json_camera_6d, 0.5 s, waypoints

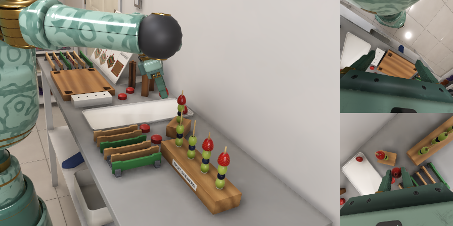R -19 -65 1009, 30 85 43, 4 44 -90, 26. L -477 -291 1128, -8 90 43, -74 -35 58, 110. Base. Camera 548, 8 -90 -43
{"right": {"position": [-0.019, -0.065, 1.009], "rotation": [0.952, -0.290, -0.099, 0.040, 0.438, -0.898], "gripper": 0.026}, "left": {"position": [-0.477, -0.291, 1.128], "rotation": [-0.671, 0.270, -0.691, -0.737, -0.346, 0.581], "gripper": 0.110}, "base": [0.000, 0.000, 0.000]}

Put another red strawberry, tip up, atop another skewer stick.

{"right": {"position": [0.038, -0.017, 0.860], "rotation": [0.844, -0.472, 0.254, 0.465, 0.408, -0.786], "gripper": 0.025}, "left": {"position": [-0.477, -0.291, 1.128], "rotation": [-0.671, 0.271, -0.690, -0.737, -0.347, 0.580], "gripper": 0.110}, "base": [0.000, 0.000, 0.000]}
